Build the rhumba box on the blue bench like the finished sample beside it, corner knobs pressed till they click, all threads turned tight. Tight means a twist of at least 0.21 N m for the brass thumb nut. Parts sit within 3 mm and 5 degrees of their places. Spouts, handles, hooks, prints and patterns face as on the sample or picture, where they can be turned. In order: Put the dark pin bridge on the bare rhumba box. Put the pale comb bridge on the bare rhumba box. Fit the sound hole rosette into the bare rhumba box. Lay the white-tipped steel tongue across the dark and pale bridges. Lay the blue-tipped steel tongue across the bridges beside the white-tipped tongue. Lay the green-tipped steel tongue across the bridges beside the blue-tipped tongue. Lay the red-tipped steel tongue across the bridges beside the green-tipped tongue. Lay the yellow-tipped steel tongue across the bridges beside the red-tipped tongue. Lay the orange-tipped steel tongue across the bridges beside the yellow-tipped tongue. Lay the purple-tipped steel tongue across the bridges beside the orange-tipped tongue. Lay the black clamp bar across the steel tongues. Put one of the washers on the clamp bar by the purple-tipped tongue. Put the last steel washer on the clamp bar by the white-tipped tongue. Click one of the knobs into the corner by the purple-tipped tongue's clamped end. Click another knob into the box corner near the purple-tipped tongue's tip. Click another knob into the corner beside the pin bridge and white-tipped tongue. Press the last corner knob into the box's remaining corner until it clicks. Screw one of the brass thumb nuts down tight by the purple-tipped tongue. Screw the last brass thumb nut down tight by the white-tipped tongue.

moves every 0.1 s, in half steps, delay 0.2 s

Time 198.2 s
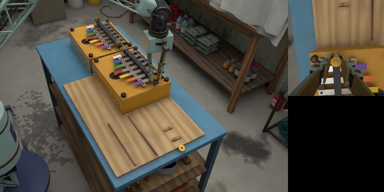C543 R517721528500600500405500468030e410590509

R502500499500584500500
R502500499501584502500
R500500500501584502500
R500500500500576500500
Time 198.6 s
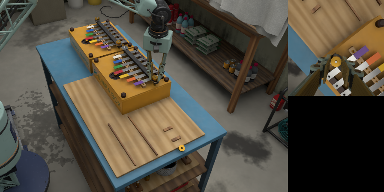C543 R517721528501600500406501535030e410590509

R500500500501558502500
R500500500501536502500
R500500500500516500500
hold
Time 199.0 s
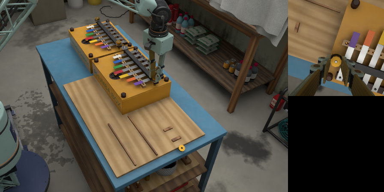C543 R517721528500600500437500577030e410591509

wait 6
R498500501500500500510
R498500501500500500509
hold
hold
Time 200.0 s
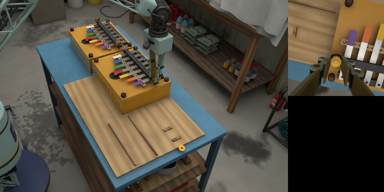C543 R517721528500600500442501582030e410590509

hold
hold
R502500499500494500500
R502500499500480500500
R500500500501458502500
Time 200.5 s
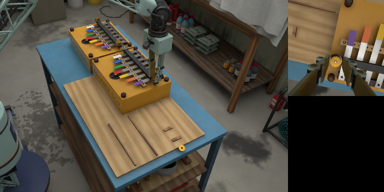C543 R517721528500600500442501581039e410590509

R500500500501436502500
R500500500500422500500
R500500500500418500500
R500500500500416500500
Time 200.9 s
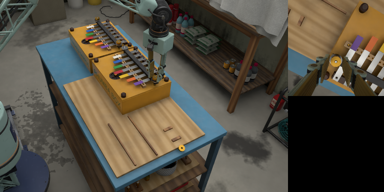C543 R517721528500600500418500557039e410591509

R500502500500416500500
R500500500500416500500
R500500500500416500500
R500500500500416500500
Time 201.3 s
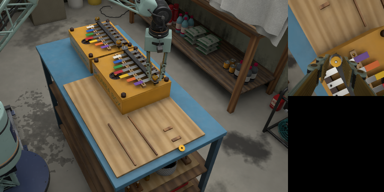C543 R517721528500600500400500500039e410591509

R500500500500418500500
R500498500500418500500
R500500500500416500500
R500500500500416500500
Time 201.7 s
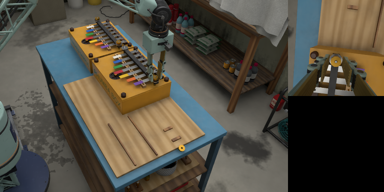C543 R517721528500600500417500444039e410591509

R500500500500416500500
R500500500500416500500
R500500500500416500500
R500500500500418500500
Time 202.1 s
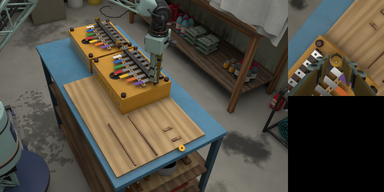C543 R517721528500600500464500407039e410590509

R500500500500418500500
R500500500500416500500
R500500500500416500500
R500500500500416500500
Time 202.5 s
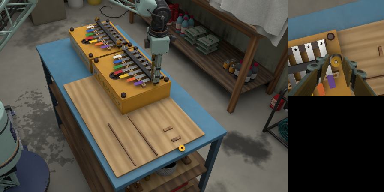C543 R517721528500600500523500403039e410590509

R500500500500416500500
R500500500500418500500
R500500500500418500500
R500500500500416500500
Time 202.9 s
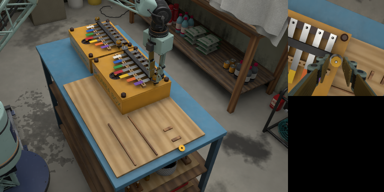C543 R517721528500600500574500433039e410590509

R500500500500416500500
R500500500500416500500
R500500500500416500500
R500500500500418500500
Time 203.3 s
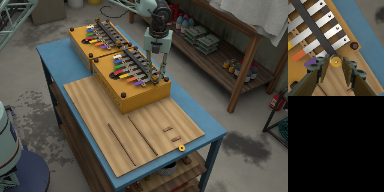C543 R517721528500600500598500479039e410591509

R500500500500418500500
R500500500500416500500
R500502500500416500500
R500502500500416500500
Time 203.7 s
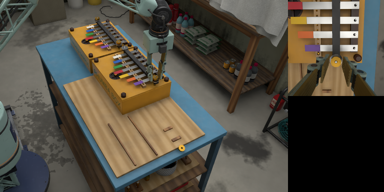C543 R517721528500600500589500545039e410591509

R500500500500418500500
R500500500500418500500
R500500500500418500500
R500500500500428500500
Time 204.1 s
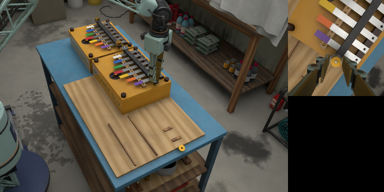C543 R517721528500600500548500588039e410591509

R500500500500446500500
R500500500500470500500
R500500500500488500500
hold
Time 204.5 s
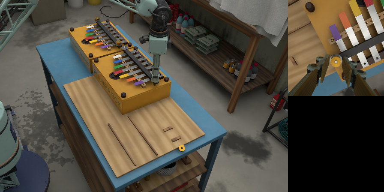C543 R517721528500600500504500600039e410591509

R500500500502500499484
hold
hold
hold
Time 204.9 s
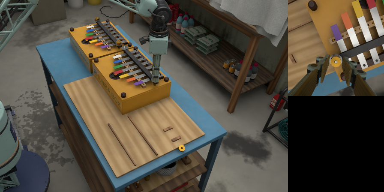C543 R517721528500600500501500600039e410591509

hold
hold
R500500500498502501491
R501500502498512501500
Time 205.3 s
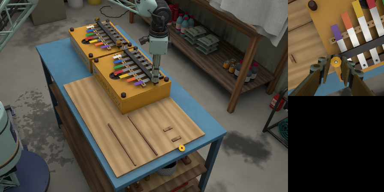C543 R517721528500600501501499600029e410591509

R501500502498526501500
R500502500498548501500
R500502500498570501500
R500502500498582501500
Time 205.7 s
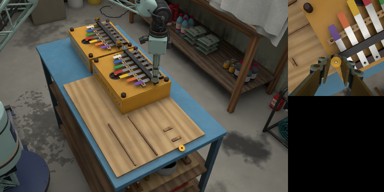C543 R517721528500600501514499599029e410591509

R501502502498584501500
R501502502498584501500
R501500502498584501500
R500500500498582501500
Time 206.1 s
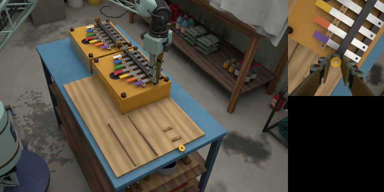C543 R517721528500600500566499575029e410590509

R500500500501582502500
R500500500501584502500
R501500502501584502500
R501500502501584502500
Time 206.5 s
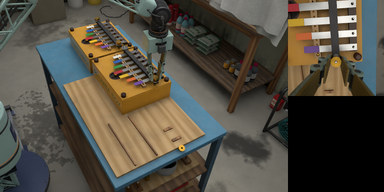C543 R517721528501600500597499525029e410590509

R500500500501584502500
R500500500501584502500
R500500500501584502500
R500500500501584502500
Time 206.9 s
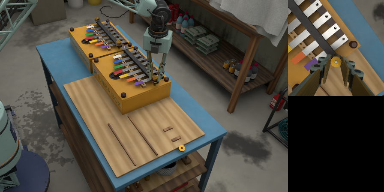C543 R517721528501600500596499473029e410590509

R500500500501584502500
R500500500501582502500
R500500500501582502500
R500500500502584499500
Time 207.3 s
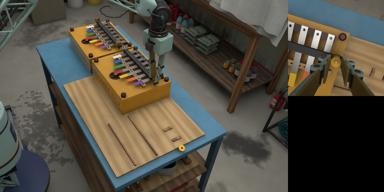C543 R517721528500600499558499418029e410590509

R500500500502584499500
R500500500502584499500
R500500500502584499500
R500500500502584499500
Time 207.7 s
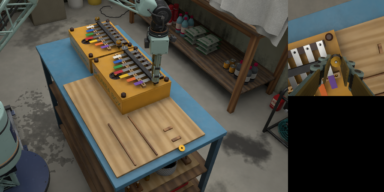C543 R517721528500600499502499400029e410591509

R500500500502582499500
R500500500502582499500
R500500500502584499500
R500500500502584499500
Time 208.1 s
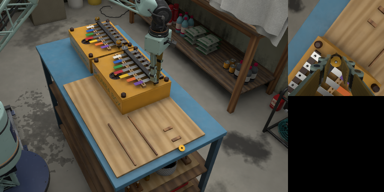C543 R517721528500600499445499416029e410591509

R500500500502584499500
R500500500502584499500
R500500500501584498500
R500500500499584498500
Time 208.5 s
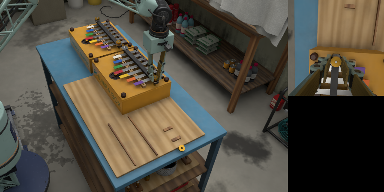C543 R517721528500600500407499463029e410591509

R500500500499584498500
R500500500499582498500
R500500500499582498500
R500500500499584498500
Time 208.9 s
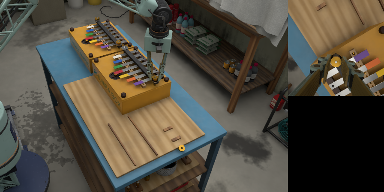C543 R517721528499600500402499522029e410591509

R501500502499582498500
R501500502499566498500
R501500502499546498500
R500500500499524498500
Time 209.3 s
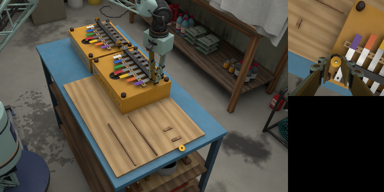C543 R517721528500600500431499572029e410591509

hold
hold
R501500502498500499510
hold
hold
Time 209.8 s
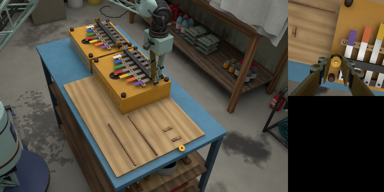C543 R517721528500600500443499582029e410591509

hold
R500498500500496500500
R500500500500484500500
R499500498500468500500
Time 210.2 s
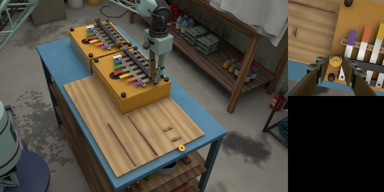C543 R517721528500600500443500582039e410591509

R500500500500444500500
R500500500500426500500
R500500500500418500500
R500500500500416500500
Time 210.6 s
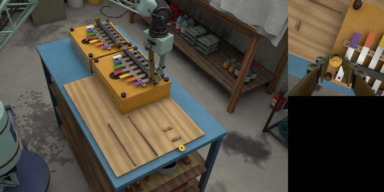C543 R517721528500600500426500567040e410591509

R500500500500416500500
R500500500500416500500
R500500500500416500500
R500500500500418500500
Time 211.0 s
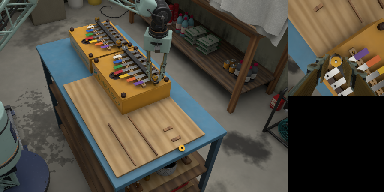C543 R517721528500600500401500514040e410591509

R500500500500418500500
R500500500500416500500
R500500500500416500500
R500500500500418500500
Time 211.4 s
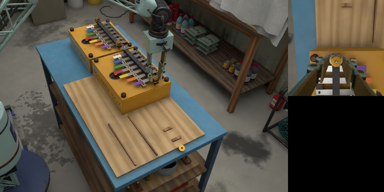C543 R517721528500600500407500462040e410591509

R500500500500418500500
R500500500500416500500
R500500500500416500500
R500500500500416500500
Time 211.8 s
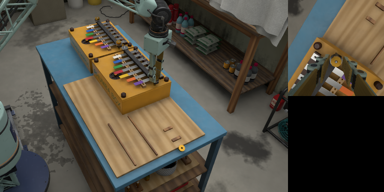C543 R517721528500600500451500413040e410591509

R500500500500416500500
R500500500498416501500
R500500500498418501500
R500500500500418500500
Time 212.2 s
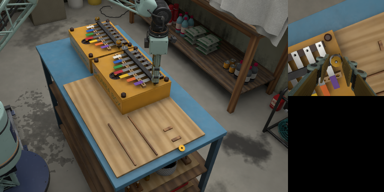C543 R517721528500600500510500401040e410591509

R500500500500416500500
R500500500500416500500
R500500500500416500500
R500500500500416500500
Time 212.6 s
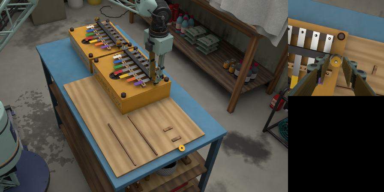C543 R517721528500600500564500423039e410591509

R500500500500416500500
R500500500500418500500
R500500500500418500500
R500500500500416500500
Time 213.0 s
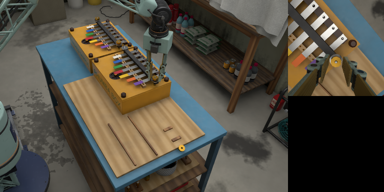C543 R517721528500600500597500474039e410591509

R500500500500416500500
R500500500500416500500
R500500500500418500500
R500500500500418500500
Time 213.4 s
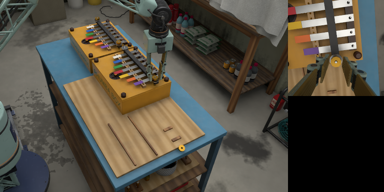C543 R517721528500600500594500533039e410591509

R500500500500416500500
R500500500500416500500
R500500500500416500500
R500500500500424500500
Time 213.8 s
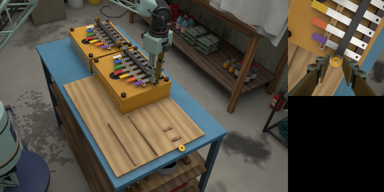C543 R517721528500600500559500580039e410591509

R500500500500440500500
R500500500500460500500
R500500500500480500500
hold
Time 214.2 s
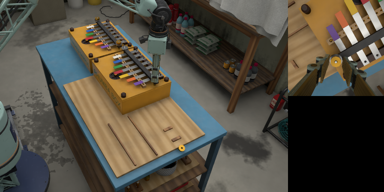C543 R517721528500600500514500599039e410591509

hold
R500500500500502500483
hold
hold
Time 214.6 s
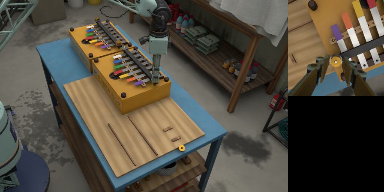C543 R517721528500600500501500600039e410591509

hold
hold
hold
R500500500500506500493
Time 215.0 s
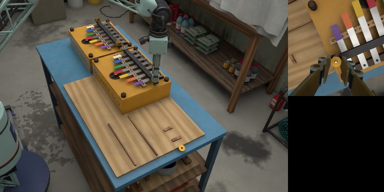C543 R517721528500600500502500600029e410591509

R500502500500520500504
R500502500500540500500
R500502500500562500500
R500502500500576500500
